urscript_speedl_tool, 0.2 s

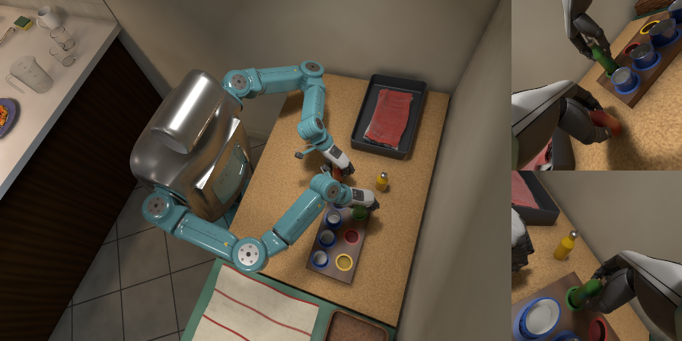R 123 1084 379, 3 100 0, 100 -3 -7, 32, tips 15 22 125, 21 69 126, 4 68 125. L 68 1121 526, 2 100 -1, -83 2 56, 32, tips 15 -20 124, 21 -67 125, 4 -68 125. Base. Camera 1984, -19 88 44, 98 21 0

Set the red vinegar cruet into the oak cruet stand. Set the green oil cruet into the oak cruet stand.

speedl(in_tool([0.003, 0.004, 0.008, 0.00, 0.00, 0.00]), a=5) # right
rq_move(210) # right
set_thumb([0.000, 0.000, 0.000]) # right
set_index([0.000, 0.000, 0.000]) # right
set_middle([0.000, 0.000, 0.000]) # right
speedl(in_tool([0.000, 0.000, 0.000, 0.00, 0.00, 0.00]), a=5) # left
rq_move(209) # left
set_thumb([0.000, 0.000, 0.000]) # left
set_index([0.000, 0.000, 0.000]) # left
set_middle([0.000, 0.000, 0.000]) # left
set_base([0.000, 0.000, 0.00])
